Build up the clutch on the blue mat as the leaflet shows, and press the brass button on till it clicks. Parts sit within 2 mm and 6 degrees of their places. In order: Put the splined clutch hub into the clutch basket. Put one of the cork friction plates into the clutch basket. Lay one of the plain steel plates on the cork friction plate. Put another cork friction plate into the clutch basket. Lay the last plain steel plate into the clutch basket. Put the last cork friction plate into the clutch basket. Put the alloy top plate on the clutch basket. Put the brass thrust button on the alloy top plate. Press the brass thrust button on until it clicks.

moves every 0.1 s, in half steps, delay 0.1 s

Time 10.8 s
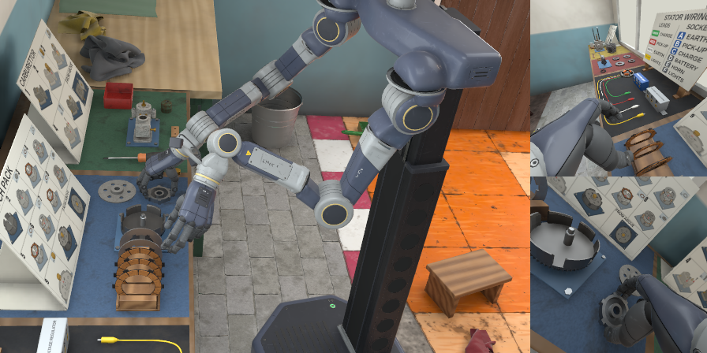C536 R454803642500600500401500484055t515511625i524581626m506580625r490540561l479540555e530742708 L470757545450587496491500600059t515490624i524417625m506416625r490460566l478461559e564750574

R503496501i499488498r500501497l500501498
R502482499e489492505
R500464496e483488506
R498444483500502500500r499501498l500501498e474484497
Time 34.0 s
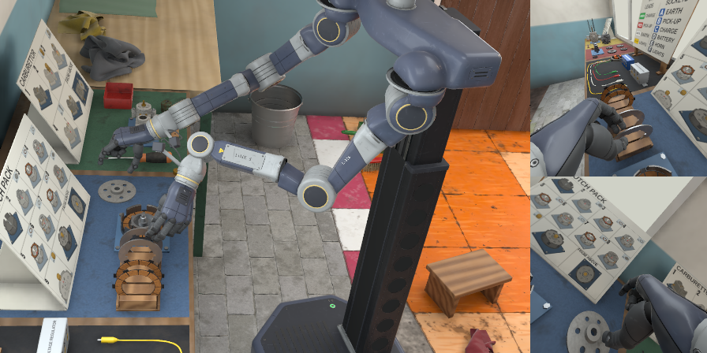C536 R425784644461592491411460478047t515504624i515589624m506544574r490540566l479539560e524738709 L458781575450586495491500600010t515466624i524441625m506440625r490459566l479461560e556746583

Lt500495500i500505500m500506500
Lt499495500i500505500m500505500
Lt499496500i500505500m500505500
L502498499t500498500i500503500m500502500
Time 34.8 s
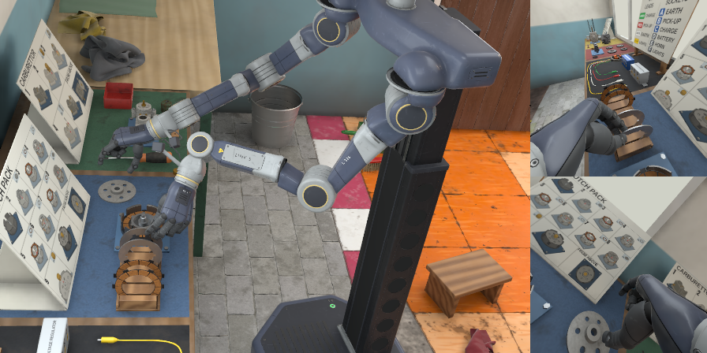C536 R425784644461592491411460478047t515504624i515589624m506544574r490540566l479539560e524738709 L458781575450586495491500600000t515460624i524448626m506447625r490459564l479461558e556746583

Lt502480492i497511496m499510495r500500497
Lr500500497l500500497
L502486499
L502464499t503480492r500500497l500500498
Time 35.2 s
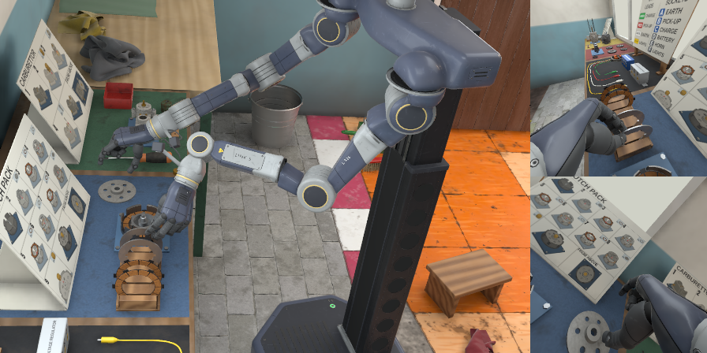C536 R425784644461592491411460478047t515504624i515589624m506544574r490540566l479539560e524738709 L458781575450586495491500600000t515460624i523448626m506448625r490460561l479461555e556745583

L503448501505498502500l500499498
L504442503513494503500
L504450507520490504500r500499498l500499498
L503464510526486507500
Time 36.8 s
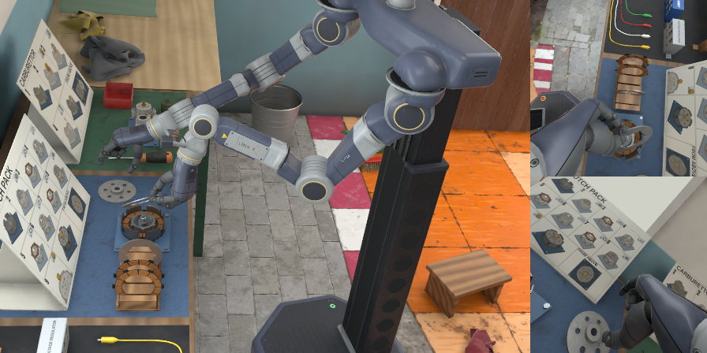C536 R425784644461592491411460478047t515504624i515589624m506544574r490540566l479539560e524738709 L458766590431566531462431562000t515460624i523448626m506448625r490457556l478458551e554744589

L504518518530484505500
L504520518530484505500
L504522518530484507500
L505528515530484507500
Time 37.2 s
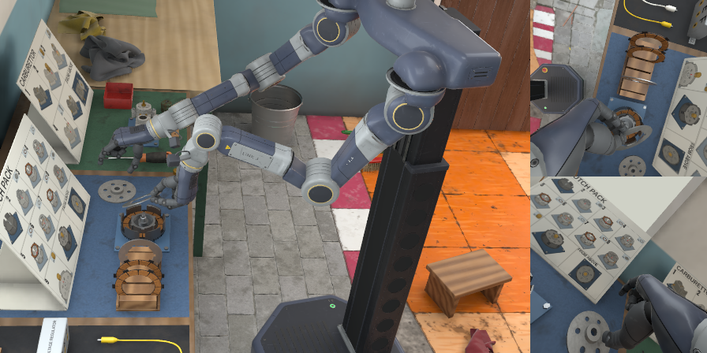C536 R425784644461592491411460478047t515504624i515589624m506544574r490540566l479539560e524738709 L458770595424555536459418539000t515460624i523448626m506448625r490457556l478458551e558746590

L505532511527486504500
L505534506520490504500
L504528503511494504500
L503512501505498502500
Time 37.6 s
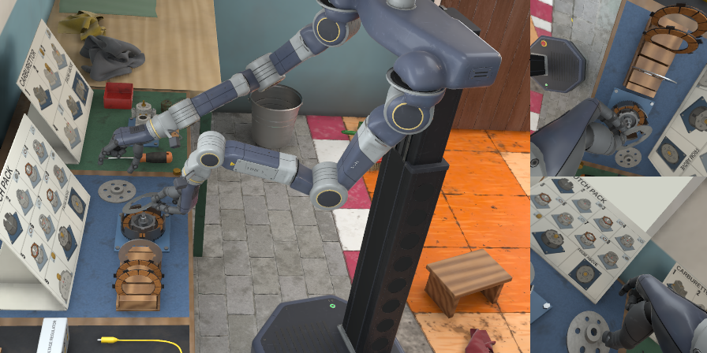C536 R425784644461592491411460478047t515504624i515589624m506544574r490540566l479539560e524738709 L458777597419546537459411520000t515460624i523448626m506448625r490457556l478458551e563748590

hold
L504498498
hold
L504504498499500503500
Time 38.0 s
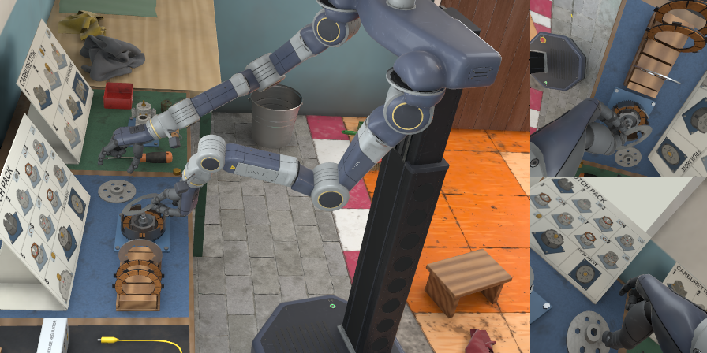C536 R425784644461592491411460478047t515504624i515589624m506544574r490540566l479539560e524738709 L458778598419545537459411518000t515460624i523448626m506448625r490457556l478458551e564749590

L504514498500498504500
L505520497500496504500
L504520498
L504518498501498502500
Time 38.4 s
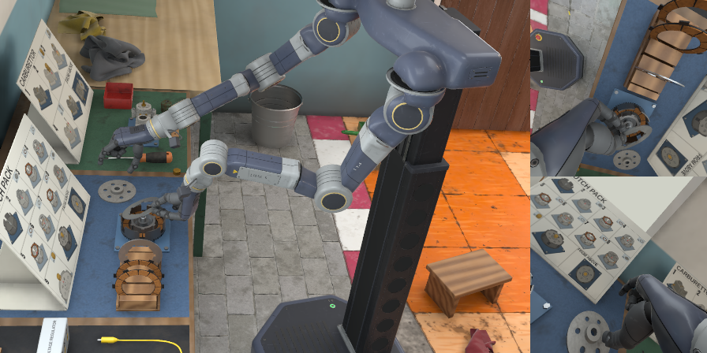C536 R425784644461592491411460478047t515504624i515589624m506544574r490540566l479539560e524738709 L458781597417543536461410518000t515460624i523448626m506448625r490457556l478458551e566750590

L504518498
L502516499
L502516499
L504510498t502490497i499506498m500504498
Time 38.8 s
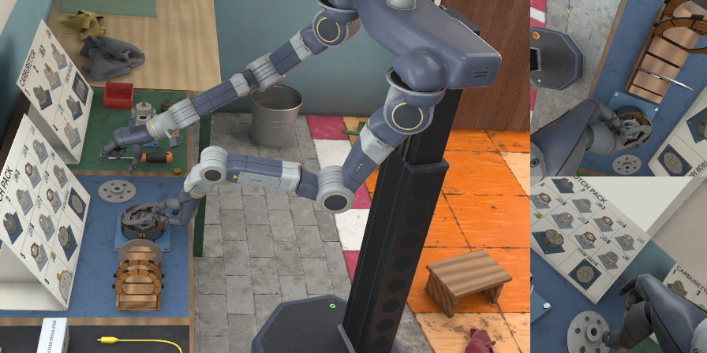C536 R425784644461592491411460478047t515504624i515589624m506544574r490540566l479539560e524738709 L458786597417542535461409517000t515460624i523448626m506448625r490457556l478458551e567750589

Lt500501500i500501500m500501500
L502496499t500501500i500499500m500498500
L502494499t500502500i500496501m500497500
L504494498t500503500i499496500m500496500
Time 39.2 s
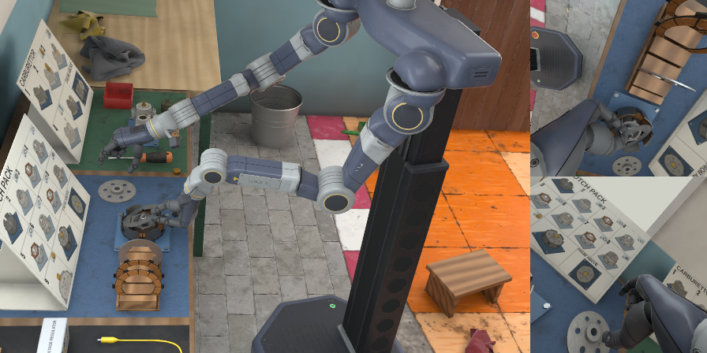C536 R425784644461592491411460478047t515504624i515589624m506544574r490540566l479539560e524738709 L458786597416542535461409517000t515463625i523448626m506447626r490457556l478458551e567751589

L505496497t500506499i500489500m500493499r500501502l500501501
L510500497i500493498m500494500r500503503l500500503
L515502495t500503500i501491498m500496500r500502506l500501504
L518504491i501497499r500501504l501502506
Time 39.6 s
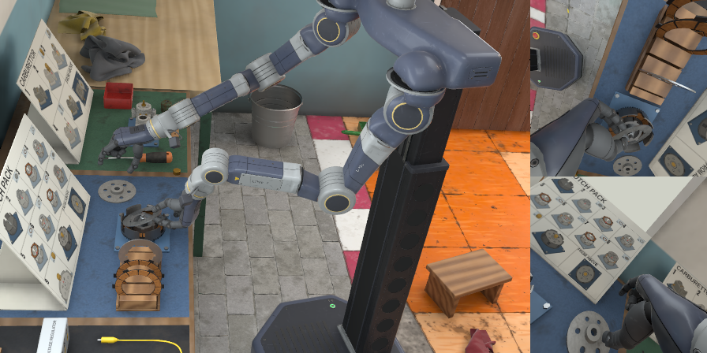C536 R425784644461592491411460478047t515504624i515589624m506544574r490540566l479539560e524738709 L459786597416542535462409517013t515468624i523441625m506439625r490459558l478459553e568751589

L516506492r500500503
L513504494t500499500r500500502l500501502
L513506494i500501500r500500502l500500502
L513504494r500500502
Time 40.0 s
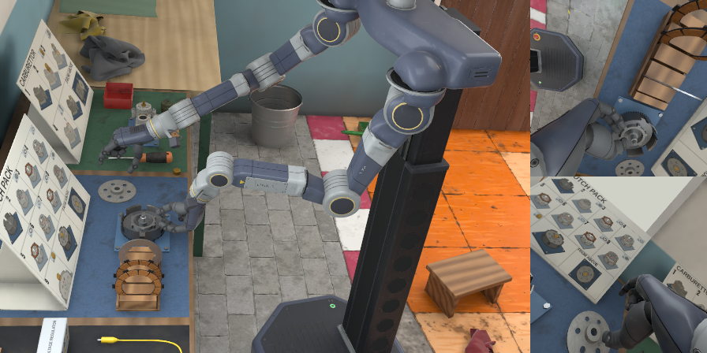C536 R425784644461592491411460478047t515504624i515589624m506544574r490540566l479539560e524738709 L462787595416542535461409517014t515468625i524438625m506439626r490460562l478461557e571752588

L514502493r500500502
L517500494r500500502l501500501
L519498493r500500502
L521492489
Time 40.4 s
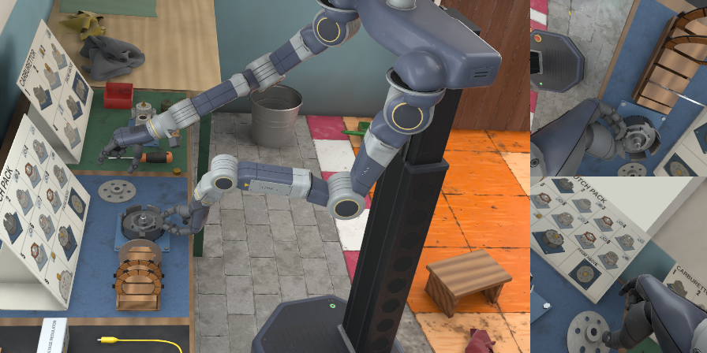C536 R425784644461592491411460478047t515504624i515589624m506544574r490540566l479539560e524738709 L465788594416542535461409517013t515467624i524439625m506439625r490460565l479461559e573753588

L525488487
L520488490
L509492496
hold
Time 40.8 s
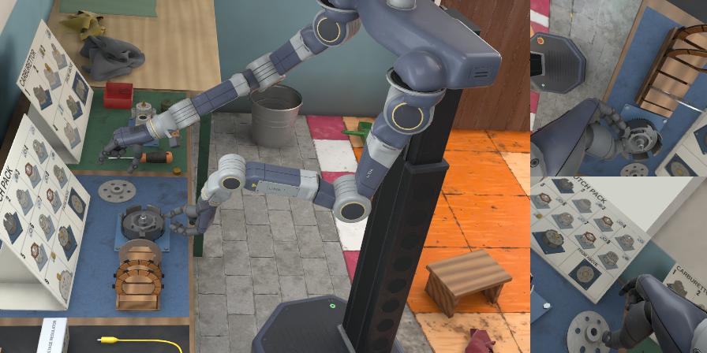C536 R425784644461592491411460478047t515504624i515589624m506544574r490540566l479539560e524738709 L469786592416542535462409517013t515467624i524439625m506439625r490460566l479461559e577754587

hold
hold
L504480494493504499500
L504460485483508497500
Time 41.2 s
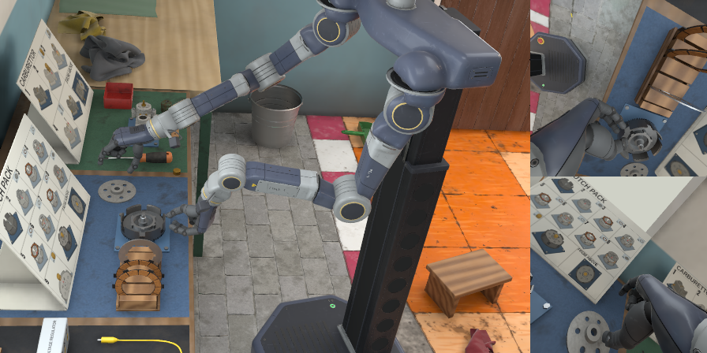C536 R425784644461592491411460478047t515504624i515589624m506544574r490540566l479539560e524738709 L469786592417543535461410518013t515467624i524439625m506439625r490460566l479461559e577754587

L502458477477512494500
L500462473472516494500
L500466469470516493500
L500470464470516493500
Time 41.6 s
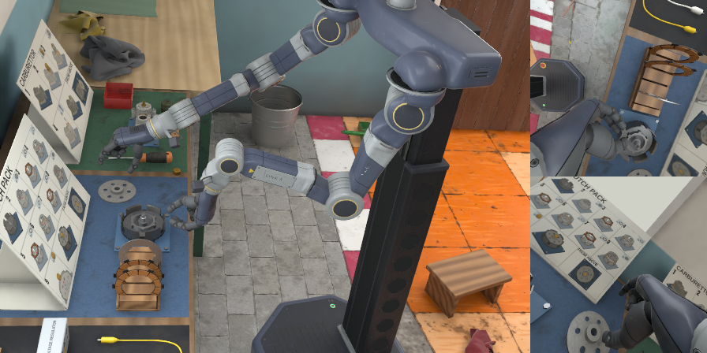C536 R425784644461592491411460478047t515504624i515589624m506544574r490540566l479539560e524738709 L470777587422553535461417539013t515467624i524439625m506439625r490460566l479461559e572753587

L500474460470516493500
L499476458470516493500
L500478455470516493500
L499482453470516493500
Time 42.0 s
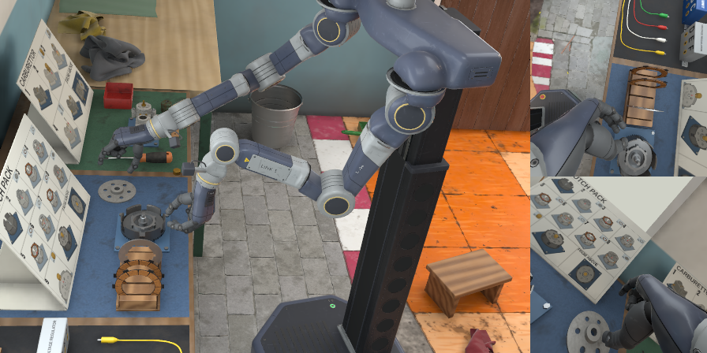C536 R425784644461592491411460478047t515504624i515589624m506544574r490540566l479539560e524738709 L469772578430565530462431562013t515467624i524439625m506439625r490460566l479461559e567751586

L498484452470516495500
L499486453470516495500
L497490454470516493500
L497492454470516493500
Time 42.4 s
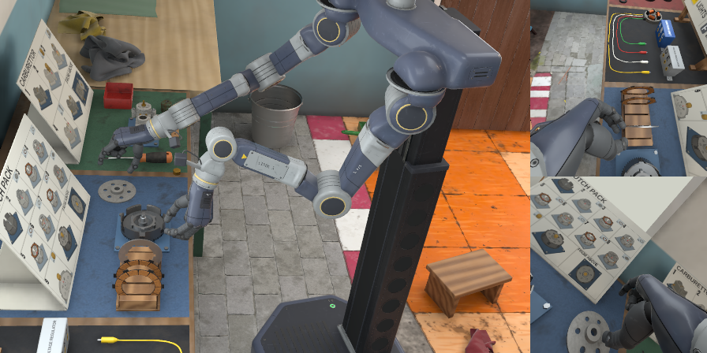C536 R425784644461592491411460478047t515504624i515589624m506544574r490540566l479539560e524738709 L469769567437575522468449580013t515467624i524439625m506439625r490460566l479461559e564750584

L495494455468516494500
L495498458468516494500
L494500461470516495500
L494504465470516495500
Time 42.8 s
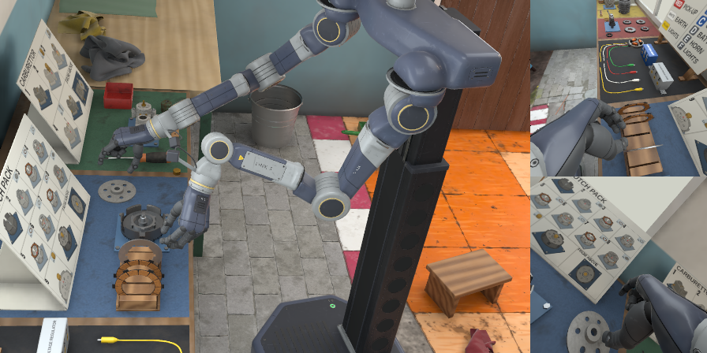C536 R425784644461592491411460478047t515504624i515589624m506544574r490540566l479539560e524738709 L468769557444582511477472593013t515467624i524439625m506439625r490460566l479461559e563749581

L491510469470516493500
L488516472470516495500
L486522480478514496500
L487524487485508496500
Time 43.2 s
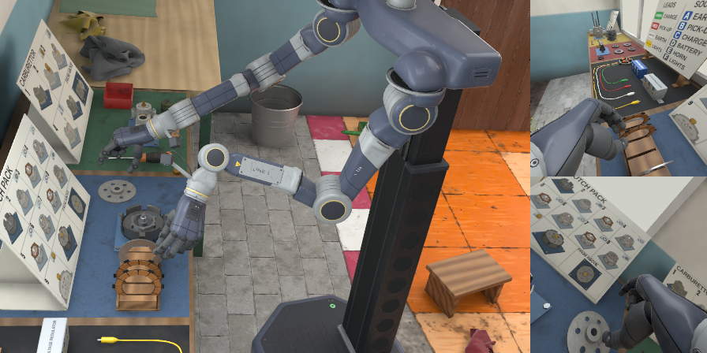C536 R425784644461592491411460478047t515504624i515589624m506544574r490540566l479539560e524738709 L465772550449586499489494599013t515467624i524439625m506439625r490460566l479461559e564750579

L492514493490504498500
L499504498
hold
hold
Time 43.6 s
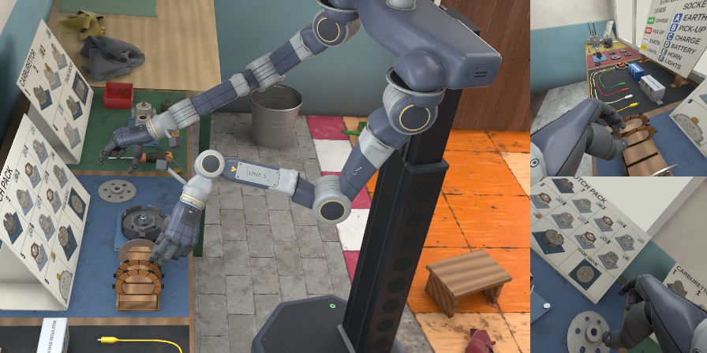C536 R425784644461592491411460478047t515504624i515589624m506544574r490540566l479539560e524738709 L463775548450587495492501600013t515467624i524439625m506439625r490460566l479461559e564750578

L497508495501500502500
L493520490502498504500
L489524492
L489520496
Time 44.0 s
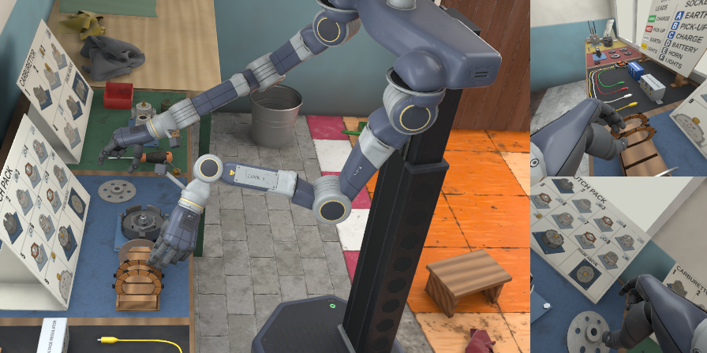C536 R425784644461592491411460478047t515504624i515589624m506544574r490540566l479539560e524738709 L462778547449586496491500600013t515467624i524439625m506439625r490460566l479461559e563750578

L495512498
hold
hold
Lt500496500i500503500m500503500
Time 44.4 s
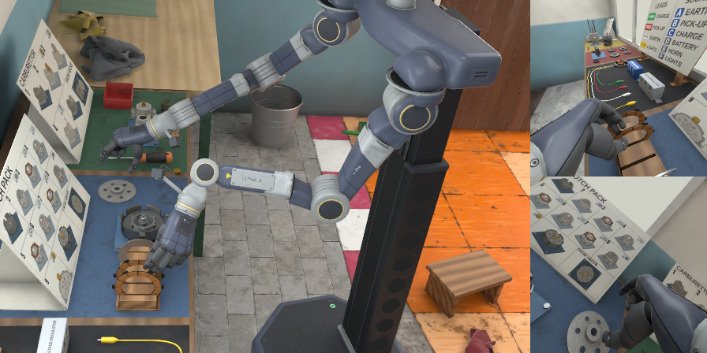C536 R425784644461592491411460478047t515504624i515589624m506544574r490540566l479539560e524738709 L460780547449586495491500600013t515467624i524439625m506440625r490460566l479461559e562749578

Lt500495500i500504500m500504500
Lt500495500i500504500m500505500
Lt500495500i500505500m500505500
Lt500495500i500505500m500505500
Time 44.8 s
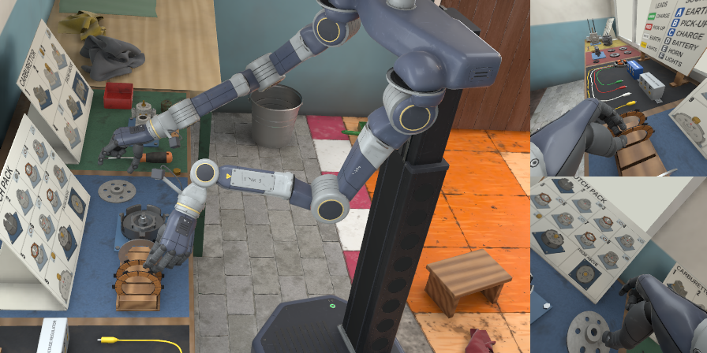C536 R425784644461592491411460478047t515504624i515589624m506544574r490540566l479539560e524738709 L460780547449586496491500600004t515463625i524443625m506444625r490460566l479461559e562749578

Lt500497500i500505500m501500500
Lt500497499i500501500m500501499
Lt501489496i499503498m500504497r500500499l500500499
Lt502482493i498506497m499509496r500500497l500500497
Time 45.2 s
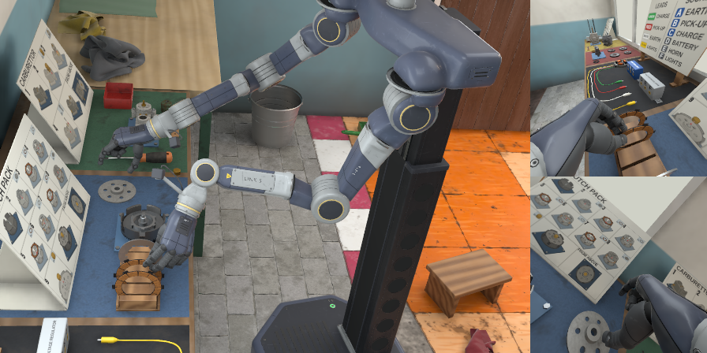C536 R425784644461592491411460478047t515504624i515589624m506544574r490540566l479539560e524738709 L460780547449586496491500600001t515461625i524446626m507445625r490460566l479461559e562749578

Lt502479491i498509496m499510495
Lt502480492m499510495r500500497
Lt502481492i498510496r500500497l501499498
Lm499510495l501499498
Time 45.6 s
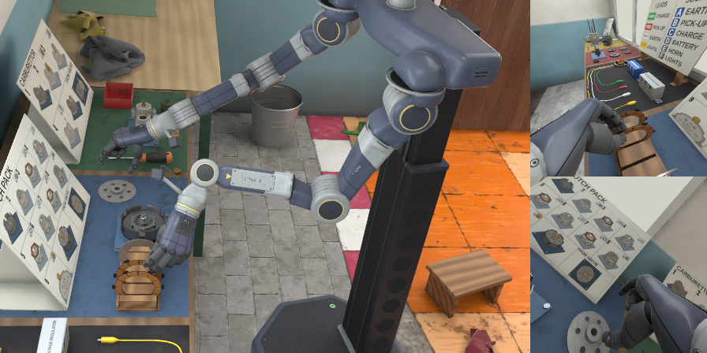C536 R425784644461592491411460478047t515504624i515589624m506544574r490540566l479539560e524738709 L460780547449586496491500600000t515459624i524446625m507446625r490460563l479460557e562749578

Lr500500497l501499498
Li498509496r500500497l500500498
L502494499
L502474499r500499497l500500498
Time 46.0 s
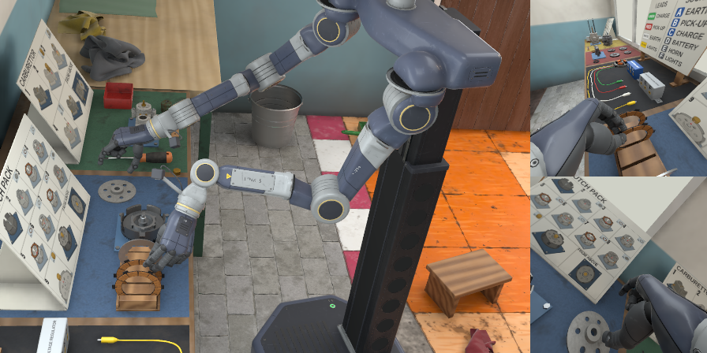C536 R425784644461592491411460478047t515504624i515589624m506544574r490540566l479539560e524738709 L460780547449586496491500600000t515459624i524446625m507446625r490460559l479460554e562749578

L502448499
L504424503503500501500
L503412505508496503500r499499499l500499499e472484494
L503408514517492503500
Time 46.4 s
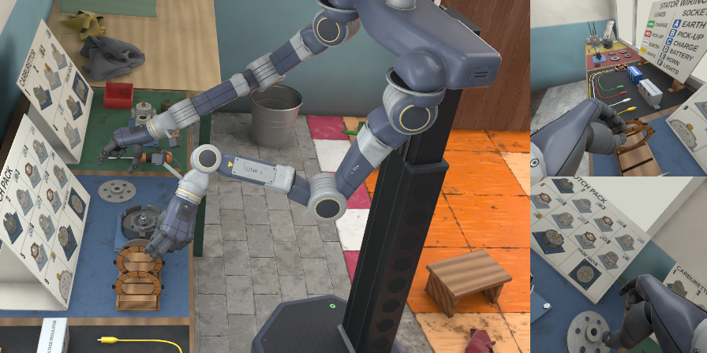C536 R425784644461592491411460478047t515504624i515589624m506544574r490540566l479539560e524738709 L460768548449586497490498600000t515459624i524446625m507446625r490459557l479459552e560748578

L503412523524488504500
L500430531530486505500r500498499
L501452538533484508500
L503470541533484508500
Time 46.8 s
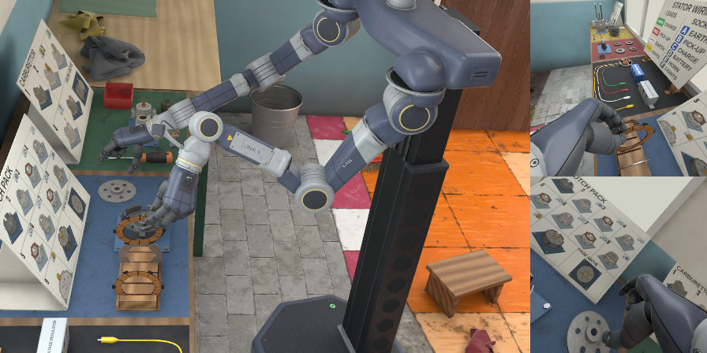C536 R425784644461592491411460478047t515504624i515589624m506544574r490540566l479539560e524738709 L460751554445583508481478596000t515459624i524446625m507446625r490458556l478458552e552743579

L503482546532484506500
L503494550532484506500
L502506553533484508500
L503516555533484508500
